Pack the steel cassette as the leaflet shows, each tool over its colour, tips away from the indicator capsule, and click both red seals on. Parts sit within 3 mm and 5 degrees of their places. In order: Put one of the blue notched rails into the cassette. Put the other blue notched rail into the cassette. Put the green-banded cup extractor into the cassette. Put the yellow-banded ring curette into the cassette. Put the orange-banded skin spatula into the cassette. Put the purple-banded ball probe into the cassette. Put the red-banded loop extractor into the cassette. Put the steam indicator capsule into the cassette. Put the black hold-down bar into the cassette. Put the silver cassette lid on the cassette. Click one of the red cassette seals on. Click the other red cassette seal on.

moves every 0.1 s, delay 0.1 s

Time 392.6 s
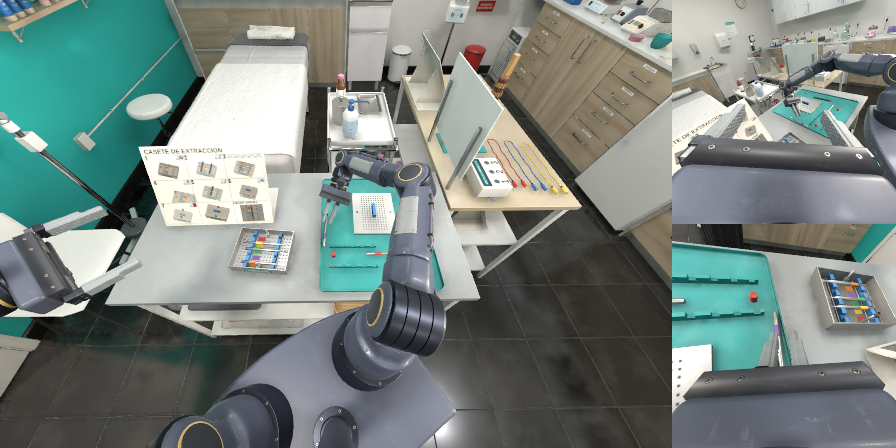C555 R491682378469563429406467512015e550614359 L407588304568516572567527431110e414535216 E468555

R505501502
R502500501
hold
R500499499
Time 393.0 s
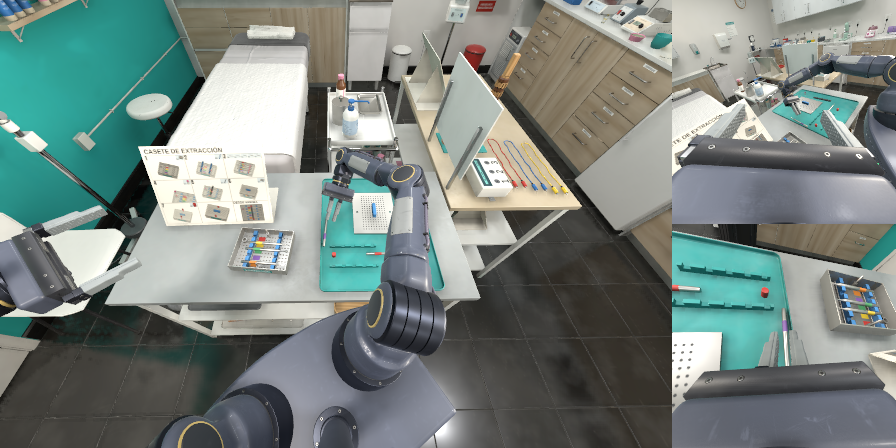C555 R494682380473563427406467506015e547616360 L407588304568516572567527431110e414535216 E468555

hold
hold
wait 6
R498503494500499501500
R497508489
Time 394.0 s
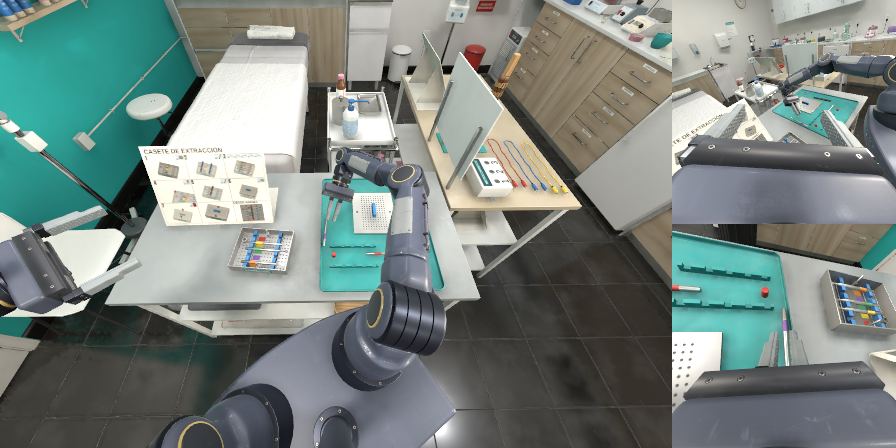C555 R493682380473563427406467506015e547615360 L407588304568516572567527431110e414535216 E468555

R495512486
R494514487
R494515490
R495514494
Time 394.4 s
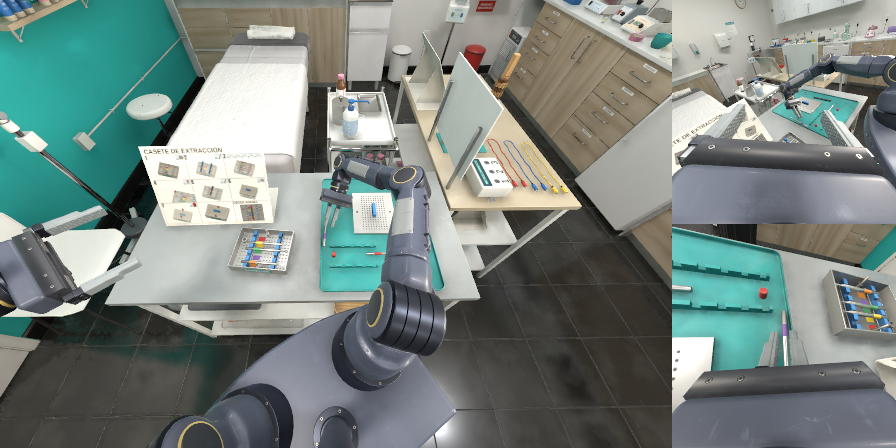C555 R491687375473563427406466505015e548617360 L407588304568516572567527431110e414535216 E468555

R496512496
R497510498
R497507499
R498503500
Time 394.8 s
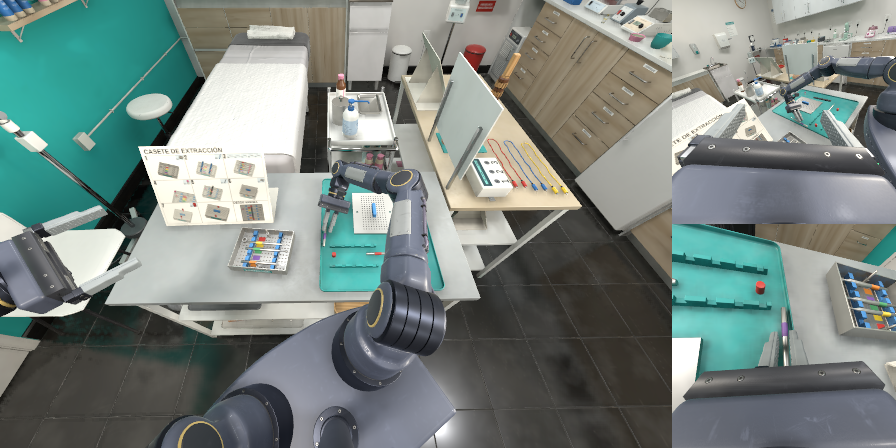C555 R490692373473563427406466505015e547620360 L407588304568516572567527431110e414535217 E468555

R499501500
hold
hold
R499501500501501500485
hold
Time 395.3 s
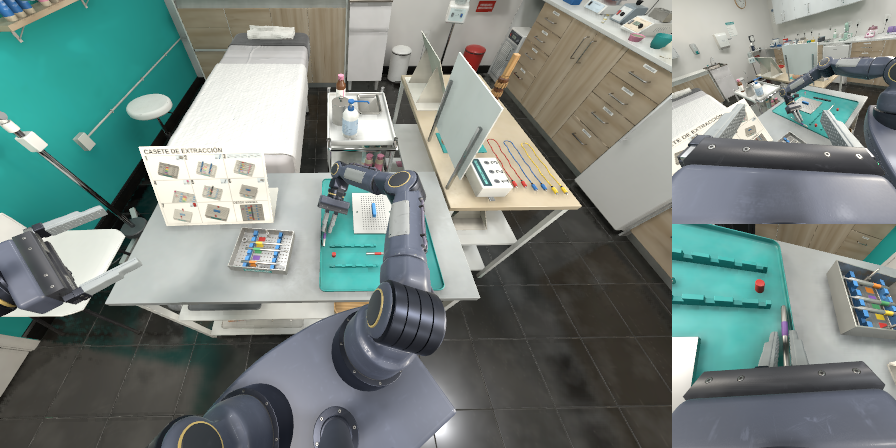C555 R489693374474562426406466505015e546621360 L407588304568516572567527431110e414536217 E468555

hold
R499501500501500501500
hold
hold
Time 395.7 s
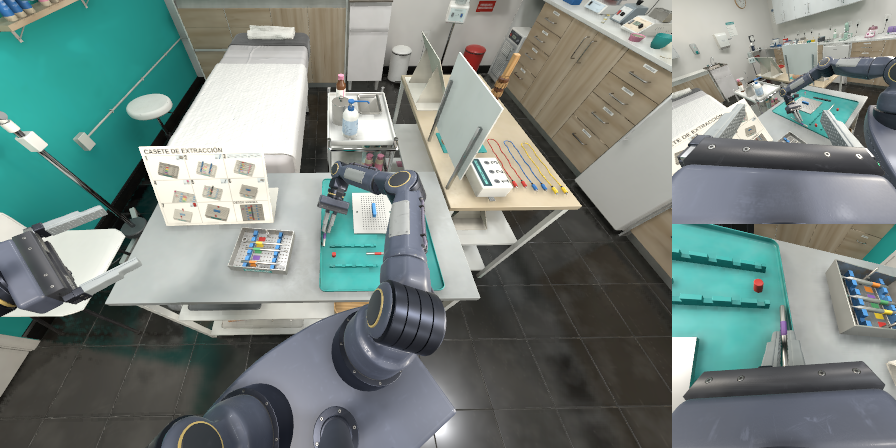C555 R489693374473563427406466505009e546620360 L407588304568516572567527431110e414536217 E468555

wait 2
R500490499
R499478498501501500500
R492465496500506500500e515477497
R485462491500511500500e521476495 Le499497502
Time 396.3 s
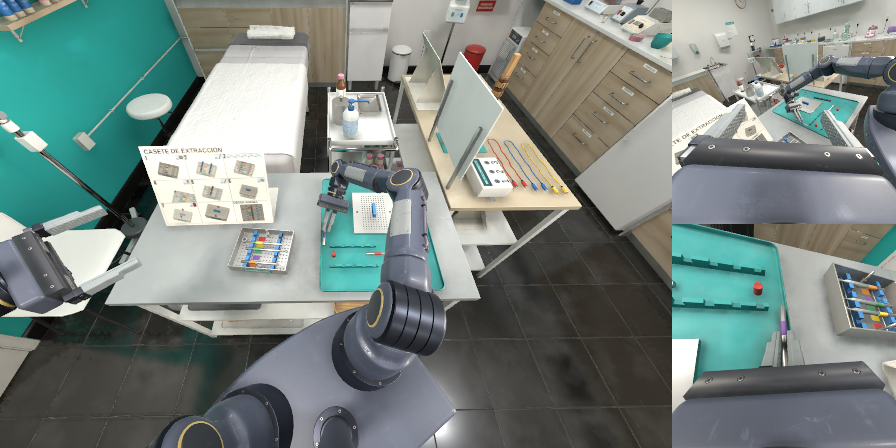C555 R489689373473563427406466505009e547617360 L407588304568516572567527431110e414535216 E468555

R479470488500516500500
R474481486500519500500
R472489486499521501500
R472493487500521501500
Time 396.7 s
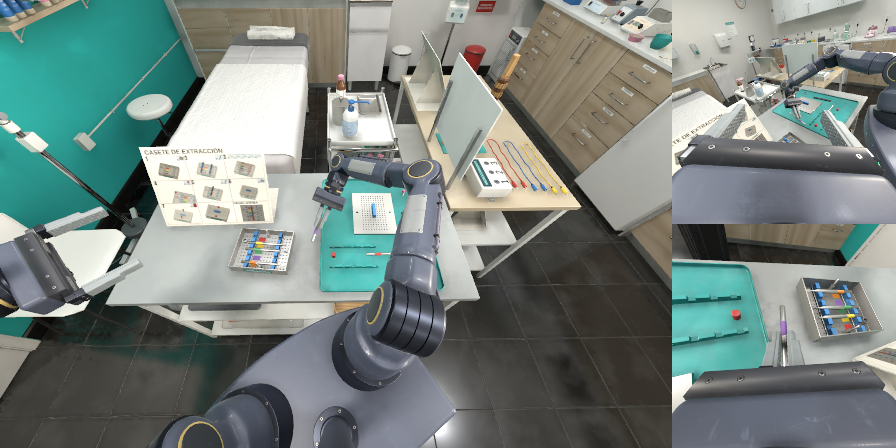C555 R481678369459563434409466524008e556609358 L407589304568516572567527431110e414536217 E468555

R473496487500521501500
R473497487500521500500
R474499487500521500500e511495495
R474499488500521500500e508495496
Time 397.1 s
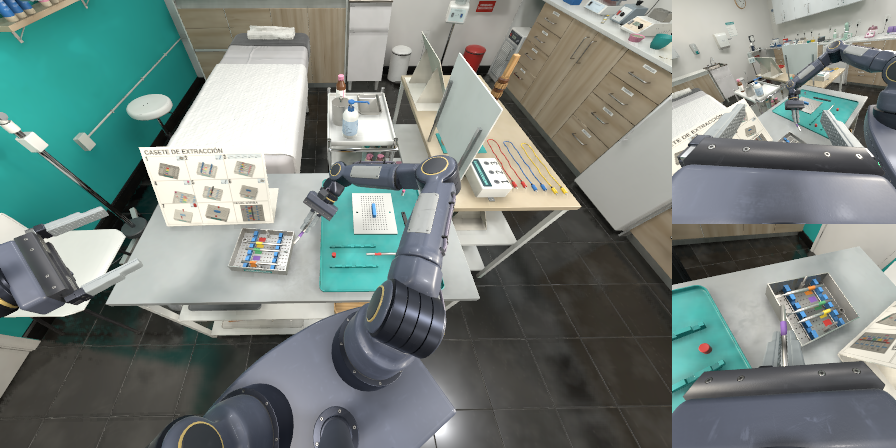C555 R470676364442563449420466549008e562604355 L407589304568516572567527431110e414536217 E468555

R474500488500520501500e504492497
R475500488500520500500e498488499
R475499487501520500500
R475499488501521500500
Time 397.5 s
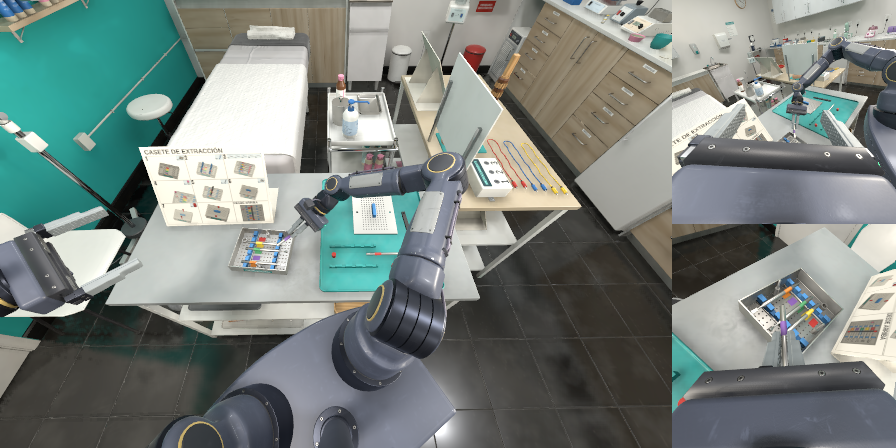C555 R459676359429563467438466570008e564600354 L407589304568516572567527431110e414536217 E468555

R474499487500521500500
R475499488500520500500
R476499488501520500500
R476499489501520500500
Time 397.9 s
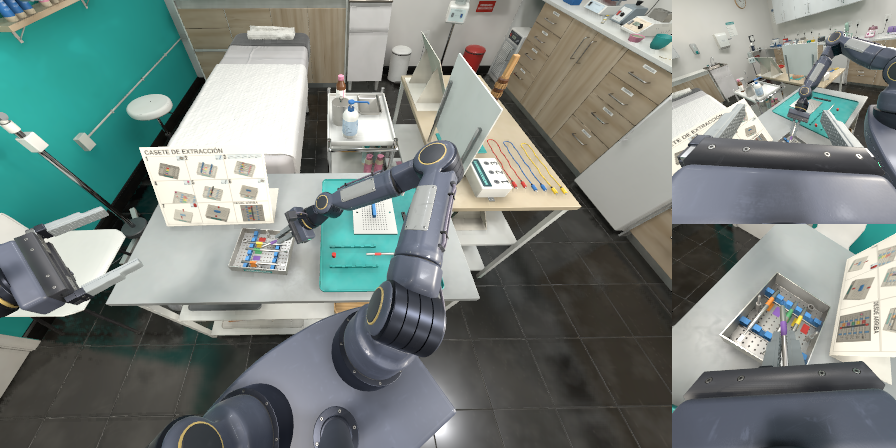C555 R448676354423563489460466585008e556593355 L407589304568516572567527431110e414536217 E468555

R477499489500521500500
R477500489500521500500
R478503489501520500500
R479506489501519500500
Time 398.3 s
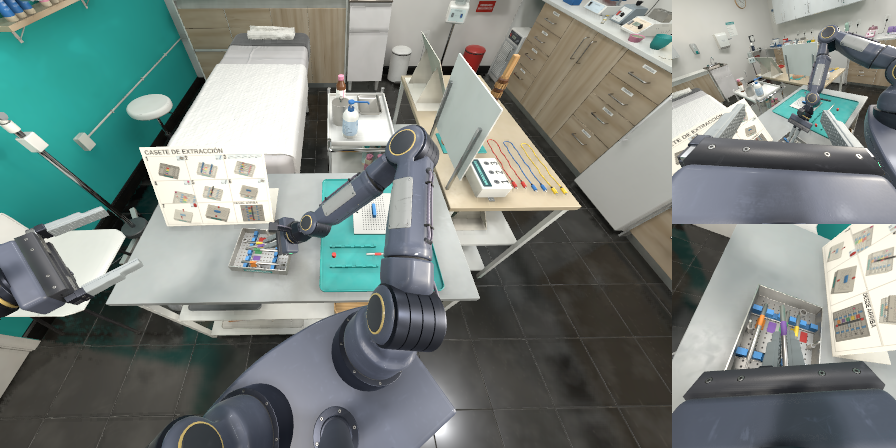C555 R438676350423563512486466593008e538585356 L407589304568516572567527431110e414536217 E468555

R485510491501515500500
R491512494500510500500
R497509497
R499505499
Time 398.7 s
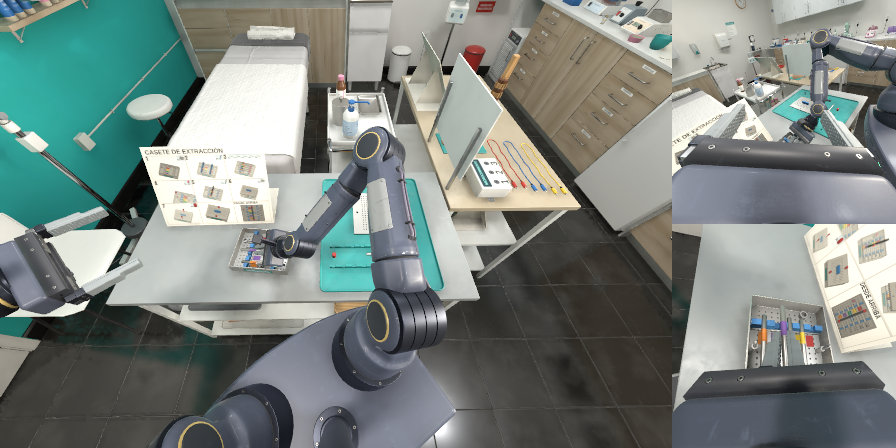C555 R432680346428563528506466594008e523588357 L407589304568516572567527431110e414536217 E468555

hold
hold
hold
hold
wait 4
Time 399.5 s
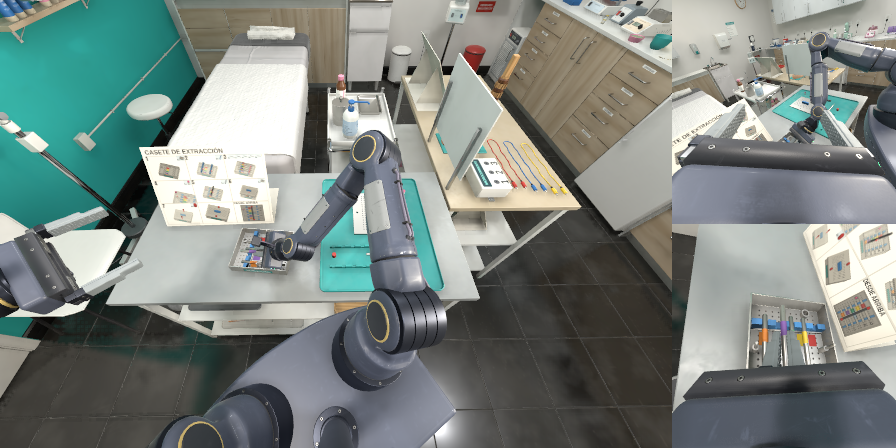C555 R431682346428563528507466594008e522589358 L407589304568516572567527431110e414536217 E468555

R501501499501500500500
R501502499
R500506499
R500509500
R501511500
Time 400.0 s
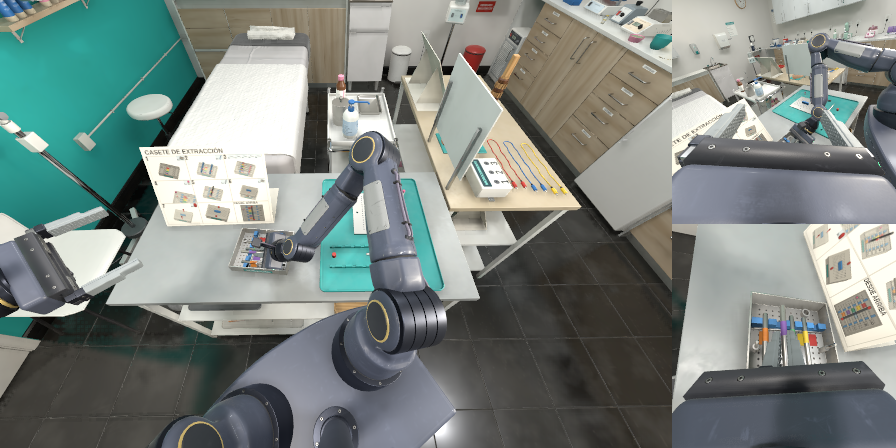C555 R431683346428563529507465594008e521591358 L407589304568516572567527431110e414536217 E468555

R501511499
R501511499
R501510499
R501507500
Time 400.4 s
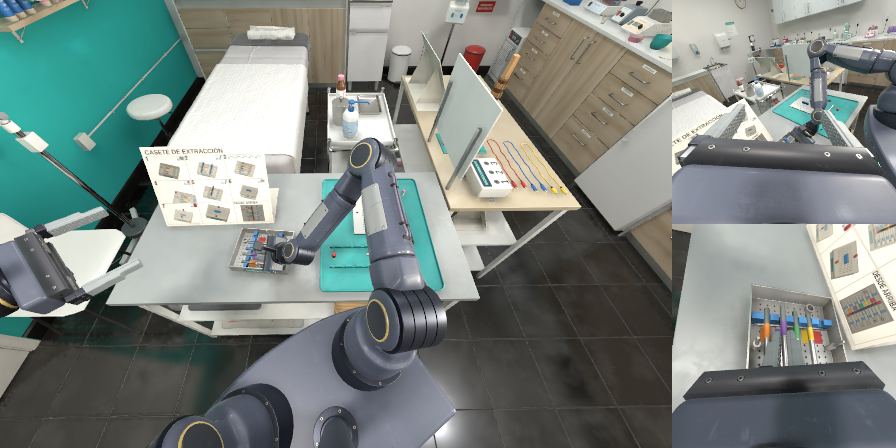C555 R431688346428563529507465594008e521596359 L407589304568516572567527431110e414536217 E468555

R501504500
hold
hold
hold
